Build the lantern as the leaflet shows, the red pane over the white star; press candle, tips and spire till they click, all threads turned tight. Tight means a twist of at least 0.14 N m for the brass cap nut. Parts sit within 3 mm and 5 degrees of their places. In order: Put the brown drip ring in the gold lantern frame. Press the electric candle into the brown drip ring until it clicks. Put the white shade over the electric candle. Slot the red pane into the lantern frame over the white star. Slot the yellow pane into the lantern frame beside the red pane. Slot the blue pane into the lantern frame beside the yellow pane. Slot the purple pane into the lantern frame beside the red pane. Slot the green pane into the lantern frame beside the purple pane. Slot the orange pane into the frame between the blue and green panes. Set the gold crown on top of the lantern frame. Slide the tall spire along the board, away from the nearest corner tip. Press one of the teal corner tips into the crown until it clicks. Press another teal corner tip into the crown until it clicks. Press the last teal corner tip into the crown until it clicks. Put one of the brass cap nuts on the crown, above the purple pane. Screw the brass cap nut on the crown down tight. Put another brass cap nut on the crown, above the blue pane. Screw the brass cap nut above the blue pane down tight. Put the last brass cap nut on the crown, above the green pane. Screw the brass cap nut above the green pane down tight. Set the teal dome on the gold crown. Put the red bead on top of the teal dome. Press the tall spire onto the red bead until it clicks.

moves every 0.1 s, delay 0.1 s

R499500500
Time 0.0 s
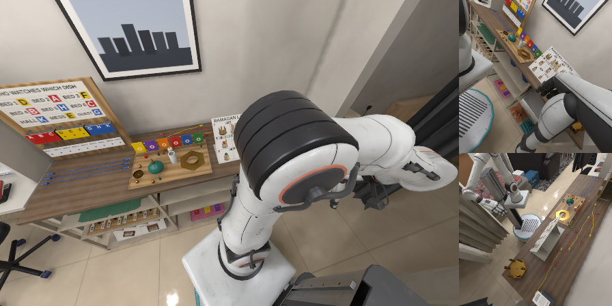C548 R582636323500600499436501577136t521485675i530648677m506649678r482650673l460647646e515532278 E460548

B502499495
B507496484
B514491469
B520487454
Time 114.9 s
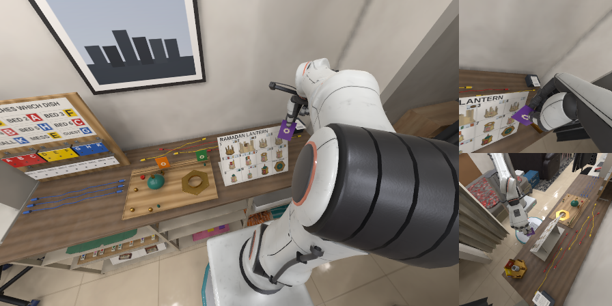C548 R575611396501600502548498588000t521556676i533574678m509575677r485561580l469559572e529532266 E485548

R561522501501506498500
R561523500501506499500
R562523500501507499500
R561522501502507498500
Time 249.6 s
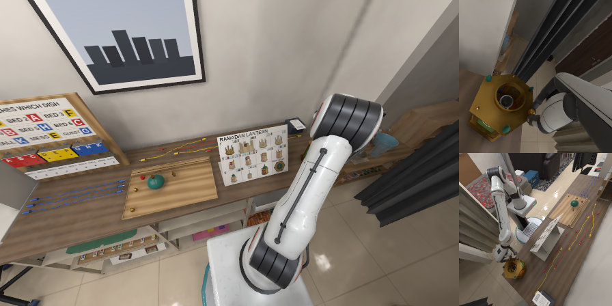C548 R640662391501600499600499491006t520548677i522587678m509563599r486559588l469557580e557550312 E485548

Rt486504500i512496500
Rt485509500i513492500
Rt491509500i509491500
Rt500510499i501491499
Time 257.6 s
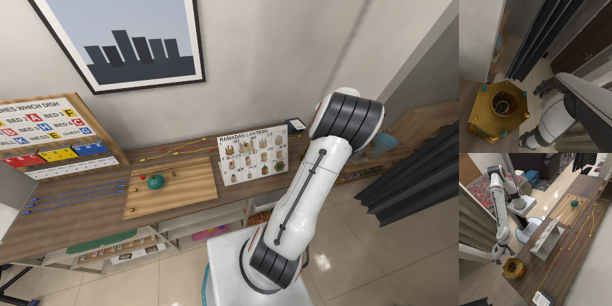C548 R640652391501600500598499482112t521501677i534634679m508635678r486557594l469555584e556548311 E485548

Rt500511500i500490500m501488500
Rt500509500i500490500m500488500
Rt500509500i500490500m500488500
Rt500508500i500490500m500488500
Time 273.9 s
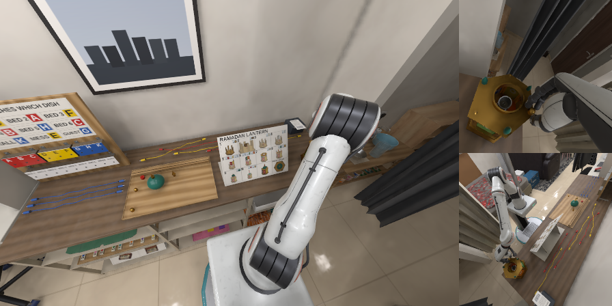C548 R640662391501600500598499482010t512552677i542578679m514589677r486558588l469558579e557550313 E485548

Rt511513497i495494498m498488496
Rt511513496i495495497
Rt511513495i495495497m496489496
Rt511515495i494494497m495489497
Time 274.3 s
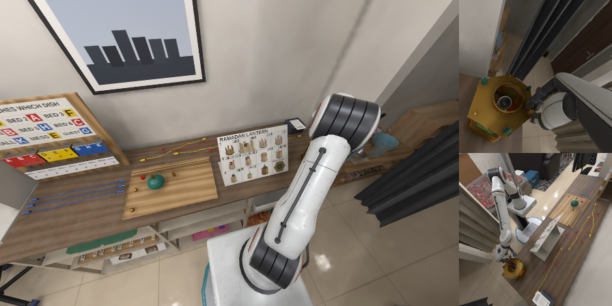C548 R640662391501600500598499482006t516554677i538579679m515585677r486558588l469558579e557550313 E485548

Rt510516494i493493496m495489497
Rt509517494i492492496m496489498
Rt508518494i493491496m497489499
Rt506519494i494490496m498490499
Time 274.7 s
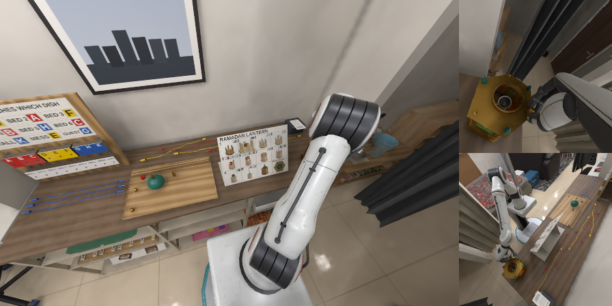C548 R640662391501600500598499482008t524552677i532585679m509578676r486558588l469558579e557550314 E485548

Rt504519494i496489496
Rt503501500i498501499m497500501
Rt503497500i500503499m494502501
Ri501503499m495503501
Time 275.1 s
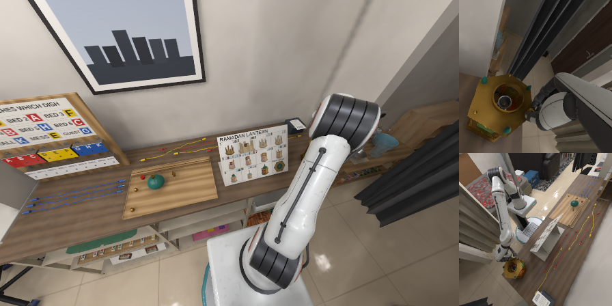C548 R640662391501600500598499482005t530553677i526589679m506571677r486558588l469558579e557550314 E485548

Rt497496500i506501500m498506501
Rt488496500i511496500m504511500
Rt482499500i514490500m509514500
Rt483502500i510488500m511512500
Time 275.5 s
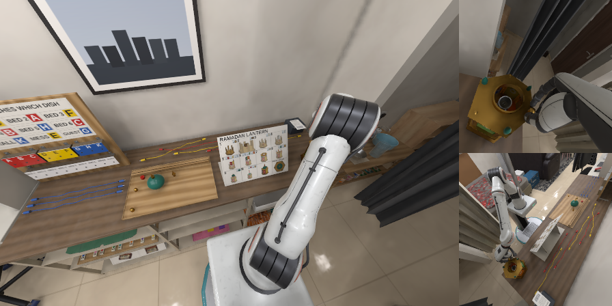C548 R640662391501600500598499482015t527548677i533590679m503579678r486558588l469558579e557550314 E485548

Rt492506499i503490499m508504499
Rt502513498i496491499m503494498
Rt508517496i493490497m500489497
Rt511513498i494494499m498488497
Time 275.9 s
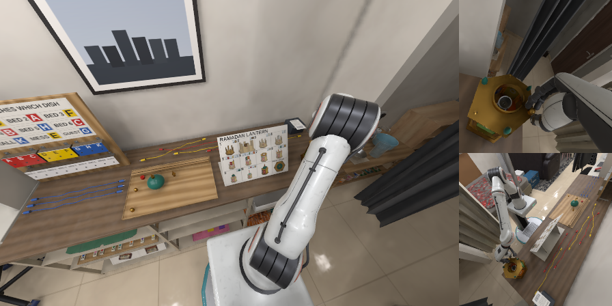C548 R640662391501600500598499482006t513554676i541577678m514587677r486558588l469558579e557550313 E485548

Rt511513497i495495498
Rt511513496m497489496
Rt510515495i494495497m496489497
Rt510516494i493494496m495489497
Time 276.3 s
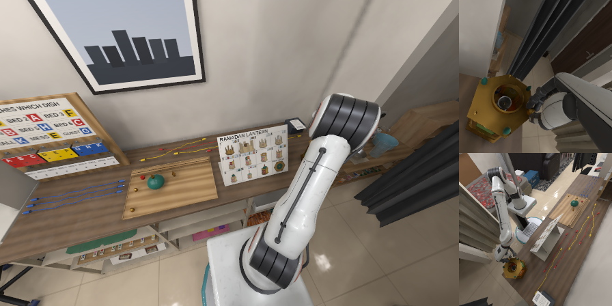C548 R640662391501600500598499482007t517553677i538580679m514584677r486558588l469558579e557550313 E485548

Rt510517494i492493496m495489498
Rt509518494i493492496m497489498
Ri494490496m498490498
Rt505519494i495489496m499492499
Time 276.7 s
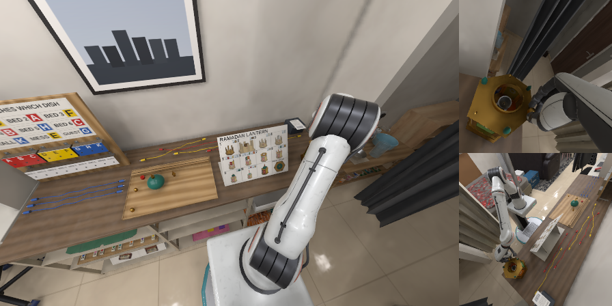C548 R640662391501600500598499482007t525552677i531586679m508576677r486558588l469558579e557550314 E485548

Rt504502499i497500499m498499501
Rt504498499i499502499m496502501
Rt503497499i501503499m495503501
Rt500496500i503502500m496505501
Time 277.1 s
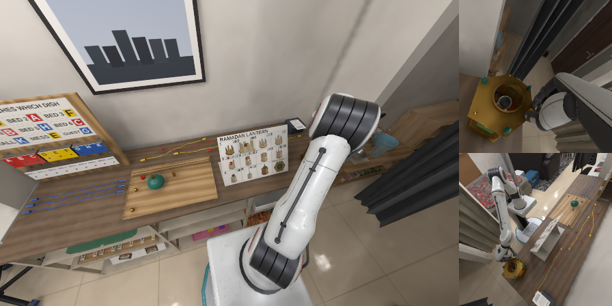C548 R640662391501600500598499482007t531552677i526590679m505571677r486558588l469558579e557550313 E485548

Rt492496500i509498500m501509500
Rt484498500i513492500m507514500
Rt481501500i512488500m511513500
Rt488504500i506489500m509507500
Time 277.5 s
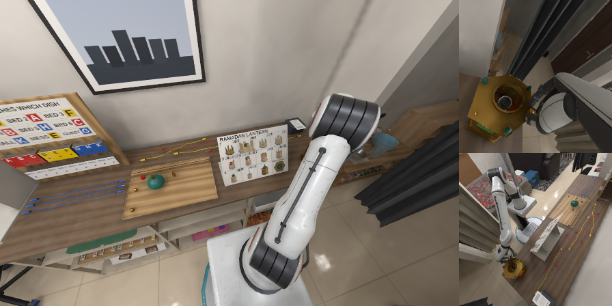C548 R640662391501600500598499482015t523548676i536588679m505582677r486558588l469558579e557550313 E485548

Rt498510499i499491499m505498499
Rt506516498i494491498m502491498
Rt508517496i493491497m500489497
Rt511513497i495495498m498489496
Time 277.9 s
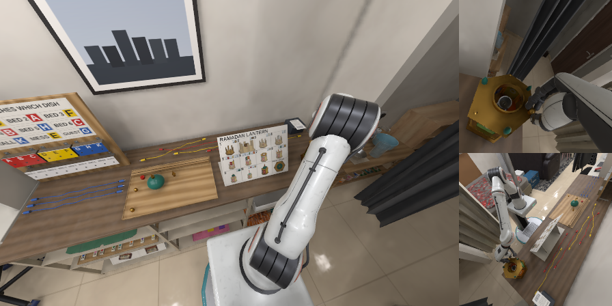C548 R640662391501600500598499482005t513555676i540576679m515586677r486558588l469558579e557550313 E485548

Ri495495498
Rt511513496i494495497m496489497
Rt511514495i493494497m495488497
Rt511516494i493494496m495488498
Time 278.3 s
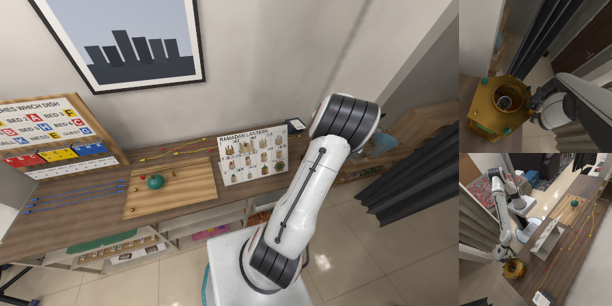C548 R640662391501600500598499482007t517554677i538580679m514584677r486558588l469558579e557550313 E485548

Rt510517494i493492496m495488498
Rt508518494i493491496m497489498
Rt506519494i494489496m498491498
Rm499493499
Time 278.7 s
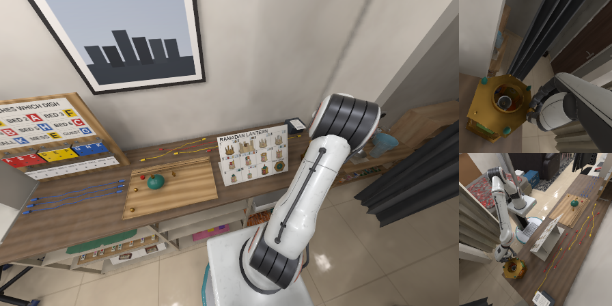C548 R640662391501600500598499482007t527553677i530587679m508575677r486558588l469558579e557550314 E485548

Rt503500499i499501499m497501501
Rt503496500i501504499m495504502
Ri502503499m495505502
Rt496495500i507500500m498508501
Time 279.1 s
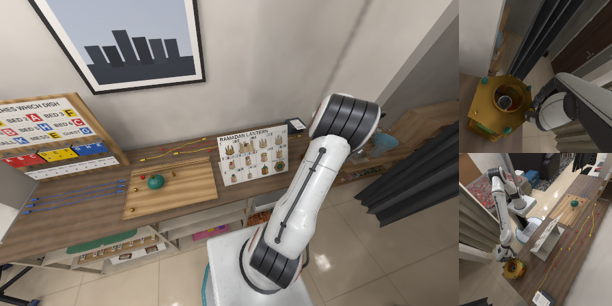C548 R640662391501600500598499482007t531552677i526590679m504572677r486558588l469558579e557550313 E485548

Rt486497500i512494500m505513500
Rt481500500i513489500m510514500
Rt485503500i508488500m511510500
Rt494507499i501491499m507501499
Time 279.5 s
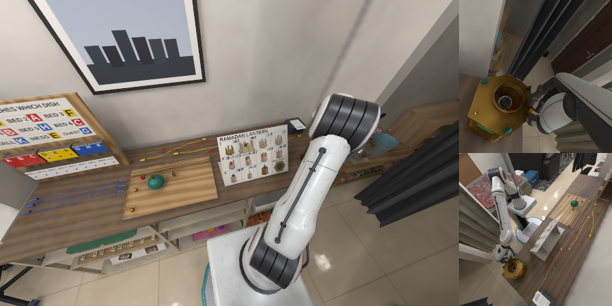C548 R640662391501600500598499482016t519548677i539585679m507586678r486558588l469558579e557550313 E485548

Rt503514498i495491498m503493498
Rt508517496i493491497m500489497
Rt511513497i495494498m498488496
Ri495495498
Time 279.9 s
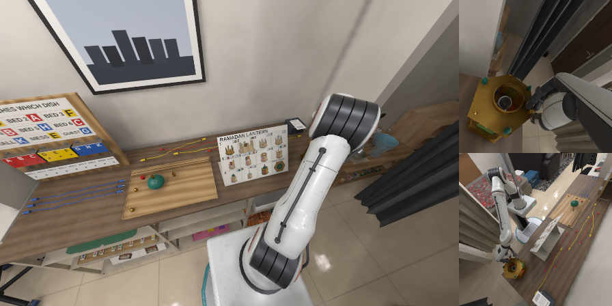C548 R640662391501600500598499482005t513555677i539577678m515586677r486558588l469558579e557550313 E485548

Rt511513496i495495498m496489497
Rt511514495i494495497m495489497
Rt510516494i493494496m495489497
Rt510517494i493493496m496489498
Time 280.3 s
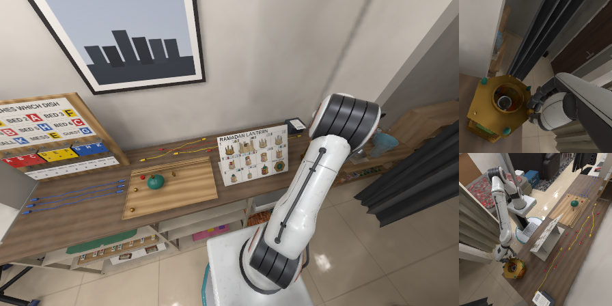C548 R640662391501600500598499482008t519553677i537582679m512582677r486558588l469558579e557550313 E485548

Rt508518494i493491496m497489498
Rt507519494i494490496m498490498
Ri495489496
Rt504501499i498500499m497500501
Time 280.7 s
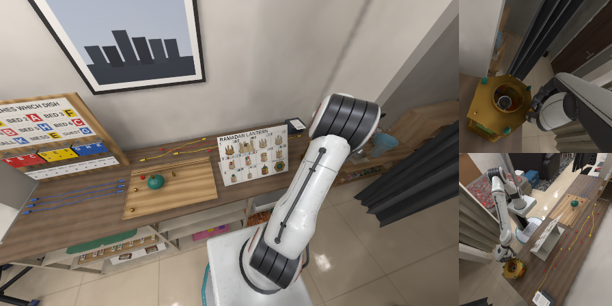C548 R640662391501600500598499482006t528553677i528587679m508573676r486558588l469558579e557550314 E485548

Rt503497500i500503500m495503503
Rt503496500i501503500
Rt498496500i504501500m497505501
Rt490496500i510497500m502511500
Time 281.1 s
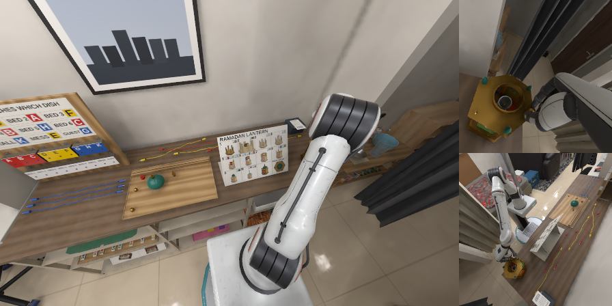C548 R640662391501600500598499482009t532551677i526591679m503573678r486558588l469558579e557550313 E485548

Rt483498500i514491500m508514500
Rt482502500i512488500m511513500
Rt490505499i505490499m508505499
Rt500511498i497491498m504496498
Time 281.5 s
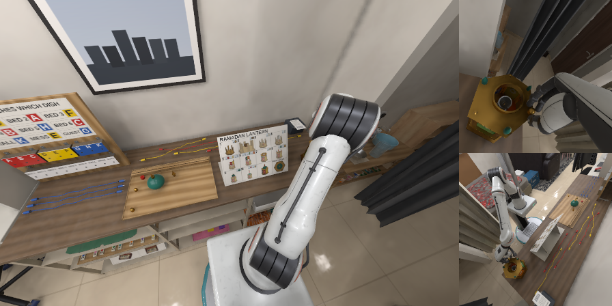C548 R640662391501600500598499482016t515548677i542583679m510588678r486558588l469558579e557550313 E485548

Rt507516497i493490497m501490497
Rt508516497i493491498m500489498
Rt510513498i495495499m498489497
Rt511513497i495495498
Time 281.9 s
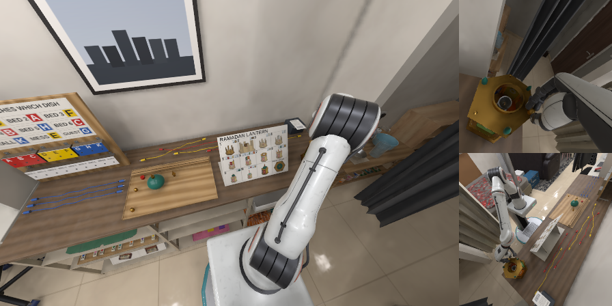C548 R640662391501600500598499482004t514555676i539577679m515585677r486558588l469558579e557550313 E485548

Rt511513495i494495497m495489496
Rt511515494i493495496
Rt511516494i493494496m495489497
Rt509517494i493492496m496489498
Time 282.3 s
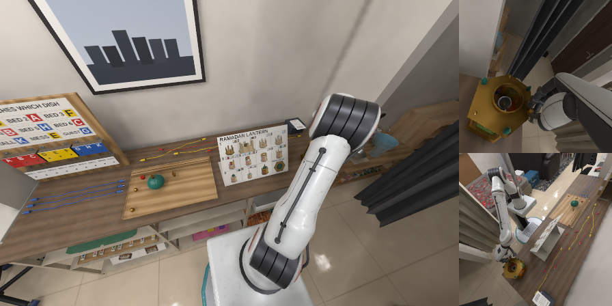C548 R640662391501600500598499482008t519553677i535582679m512582677r486558588l469558579e557550313 E485548

Rt508518494i493491496m497489498
Rm498491499
Ri497488496m499493499
Rt503498500i499502499m496501502
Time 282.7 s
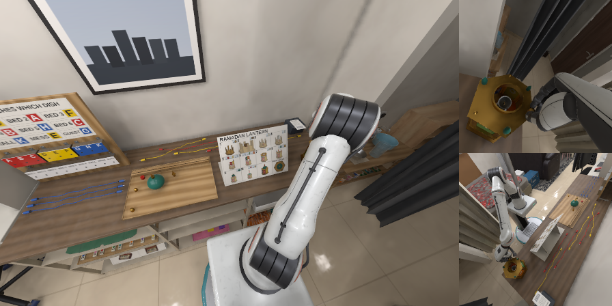C548 R640662391501600500598499482004t529554677i527588679m507572676r486558588l469558579e557550313 E485548

Rt504495500i501504499m495504502
Rt501495501i503503500m496506502
Rt494495500i508499500m500509500
Rt485497500i512493500m506513500
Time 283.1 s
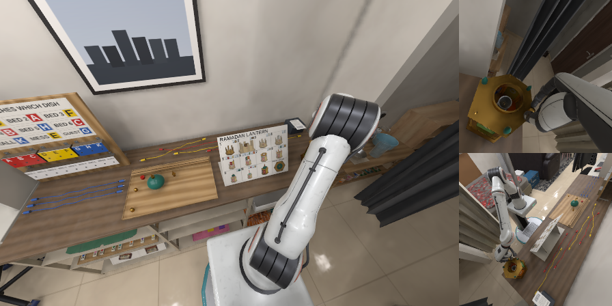C548 R640662391501600500598499482010t532551677i527591678m502573678r486558588l469558579e557550313 E485548

Rt481500500i513488500m510514500
Rt486504500i508489500m510509500
Rt496509499i500491499m506500499
Rt505515497i494491498m502492498
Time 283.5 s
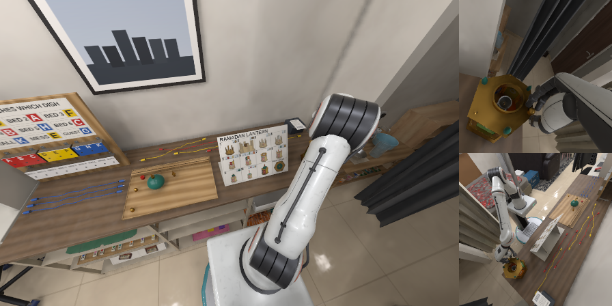C548 R640662391501600500598499482014t512549677i543580679m512589677r486558588l469558579e557550313 E485548

Rt508517496i492491497m500489497
Rt511513497i494495498m498488496
hold
Rt511513496i495495498m496489497
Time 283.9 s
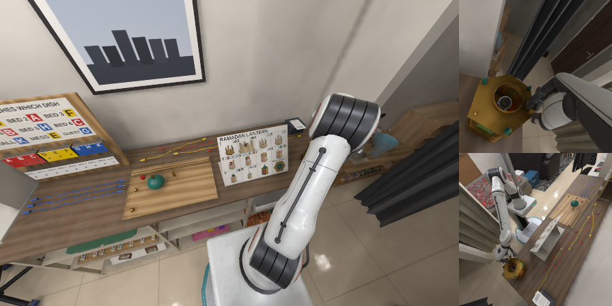C548 R640662391501600500598499482005t514555677i538578679m515585677r486558588l469558579e557550313 E485548

Rt511514495i494494497m495489497
Rt511516494i493493496m495489497
Rt510517494i493493496m496489498
Rt508518494i493491496m497489498
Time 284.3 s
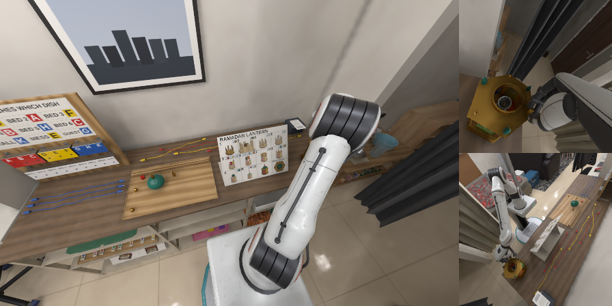C548 R640662391501600500598499482008t521553677i534584679m510580677r486558588l469558579e557550313 E485548

Rt506518494i494490496m498491499
Rm499493499
Rt503500500i498500499m497501502
Rt504497500i500503499m495503502
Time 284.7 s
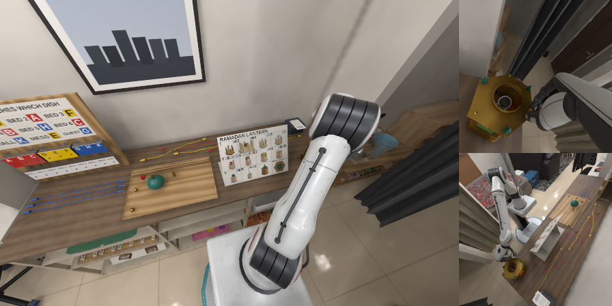C548 R640662391501600500598499482004t529554677i526588679m507570676r486558588l469558579e557550314 E485548

Rt503496500i501503499m495504502
Rt497495500i506501500m498507500
Rt488496500i512496500m503512500
Rt482499500i514490500m509514500
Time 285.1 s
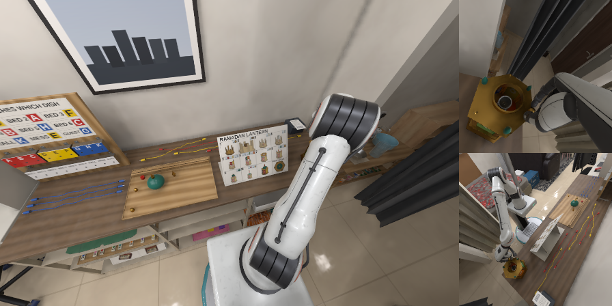C548 R640662391501600500598499482012t532550677i528591678m502575678r486558588l469558579e557550313 E485548

Rt483502500i510488500m511512500
Rt492506499i503490499m508503499
Rt502513498i496491498m504494498
Rt508517497i492490498m500489498
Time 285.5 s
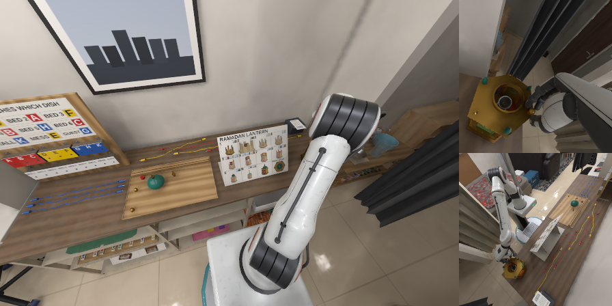C548 R640662391501600500598499482012t512551677i542579679m513590677r486558588l469558579e557550313 E485548

Rt511513498i494494499m498488497
Rt510512497i495495498
Rt511513496i495495497m497489496
Ri495495497m496490497
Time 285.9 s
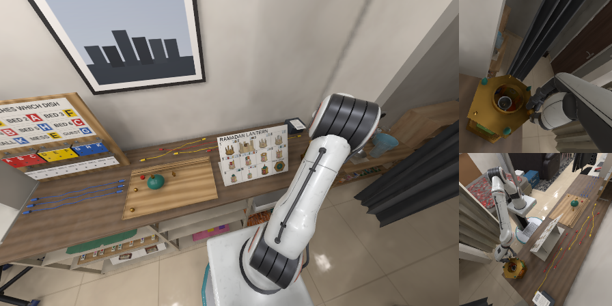C548 R640662391501600500598499482005t515554677i538578679m514584677r486558588l469558579e557550313 E485548

Rt511515494i494494496m495489497
Rt510516494i493493496m495489497
Rt509517494i493492496m496489498
Rt508518494i493491496m498490498
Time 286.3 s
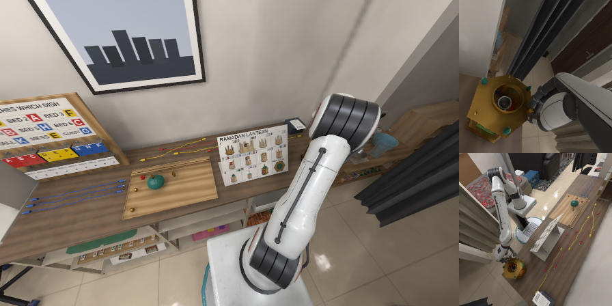C548 R640662391501600500598499482007t522553677i533584679m509579677r486558588l469558579e557550313 E485548

Rm499492499
Rt505501500i497501499m498499501
Rt504497500i499503500m496502502
Rt504495500i500504500m495503502
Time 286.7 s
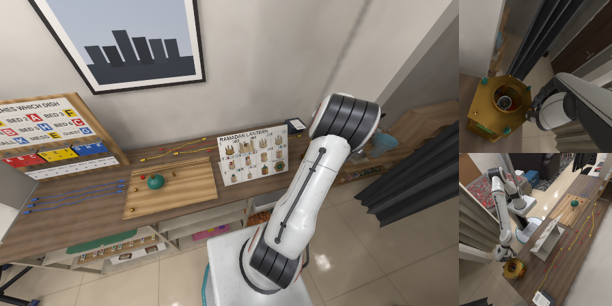C548 R640662391501600500598499482003t530554676i526588679m507570676r486558588l469558579e557550313 E485548

Rt500495500i504502500m496505501
Rt491495500i509498500m501510500
Rt483498500i513492500m507514500
Rt481502500i512488500m511513500
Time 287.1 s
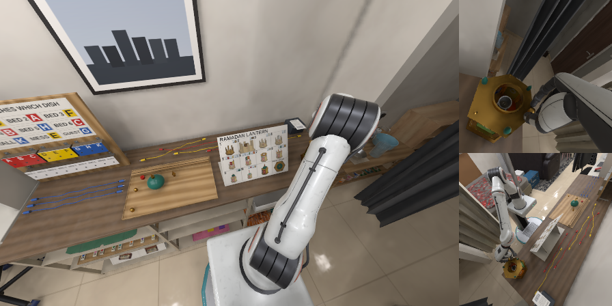C548 R640662391501600500598499482014t530548677i531591679m502577678r486558588l469558579e557550313 E485548

Rt488505500i506489500m509507500
Rt498510499i499491499m505498499
Rt506516497i494491497m502490497
Rt508517496i493491497m500489497
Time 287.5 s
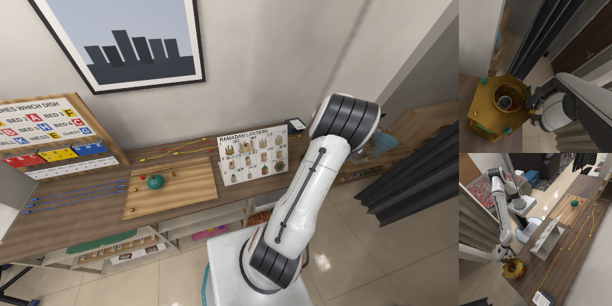C548 R640662391501600500598499482008t512553676i541577679m514588677r486558588l469558579e557550313 E485548

Rt511512497i495495498m498489496
Rt511512497i495495498
Rt512513496i495495497m496489497
Rt511514495i494495497m495489497
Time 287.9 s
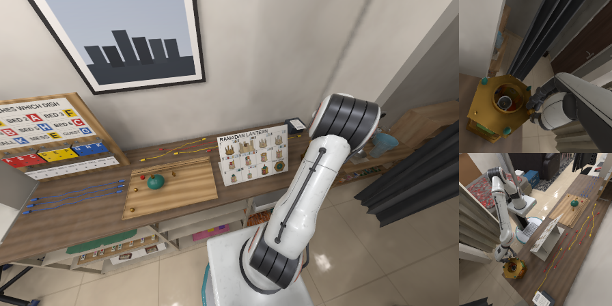C548 R640662391501600500598499482005t515555677i538579679m515584677r486558588l469558579e557550313 E485548

Rt511515494i493494496m495489497
Rt510517494i492493496m495489498
Rt508518494i493491496m496489498
Rt506518494i494490496m498490498
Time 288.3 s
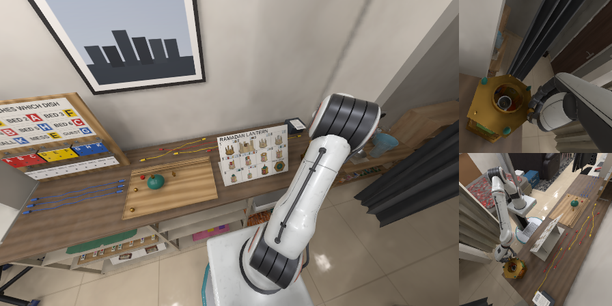C548 R640662391501600500598499482007t524553677i532585679m509578677r486558588l469558579e557550314 E485548

Rt505518494
Rt505499500i498501499m497501501
Rt504495500i500504499m495504502
Rt502495500i502503499m495505502
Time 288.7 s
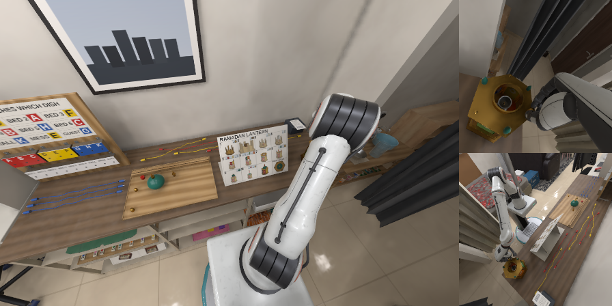C548 R640662391501600500598499482003t530555676i525589679m506570675r486558588l469558579e557550313 E485548

Rt495495500i507500500m498507501
Rt486496500i512494500m505512500
Rt482500500i513489500m510514500
Rt485503500i509488500m511510500
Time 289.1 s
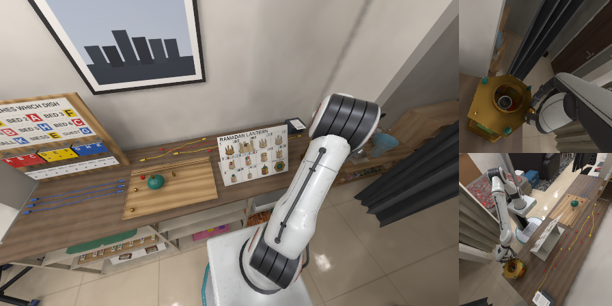C548 R640662391501600500598499482015t526548677i534589678m503580677r486558588l469558579e557550313 E485548

Rt494508500i502491500m507502500
Rt503514498i495491498m503493498
Rt508517496i492491497m500489497
Rt511513497i494494498m498488496
